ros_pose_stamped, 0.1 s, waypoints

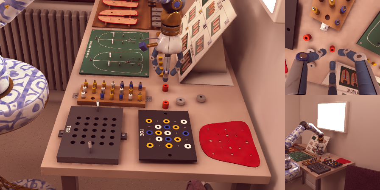R 605 133 70, 0 0 -100, 8 100 0, 36, tips 0 -27 146, 21 13 146, -22 13 146. Base. Camera 513 -882 702, 1 81 -58, 100 1 4
pose: {position: {x: 0.6050, y: 0.1325, z: 0.0702}, orientation: {x: -0.040, y: -0.999, z: -0.001, w: 0.002}}
gripper: {position: 0.0356}
thumb: {thumb_x: 0.0000, thumb_y: -0.0273, thumb_z: 0.1463}
index: {index_x: 0.0214, index_y: 0.0126, index_z: 0.1464}
middle: {middle_x: -0.0218, middle_y: 0.0126, middle_z: 0.1464}
base: {forward: 0.0000, left: 0.0000, turn_left: 0.000}

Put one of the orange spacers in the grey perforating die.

pose: {position: {x: 0.6051, y: 0.1325, z: 0.0703}, orientation: {x: -0.039, y: -0.999, z: 0.001, w: 0.000}}
gripper: {position: 0.0260}
thumb: {thumb_x: 0.0000, thumb_y: -0.0279, thumb_z: 0.1457}
index: {index_x: 0.0170, index_y: 0.0100, index_z: 0.1446}
middle: {middle_x: -0.0175, middle_y: 0.0100, middle_z: 0.1446}
base: {forward: 0.0008, left: 0.0006, turn_left: 0.000}
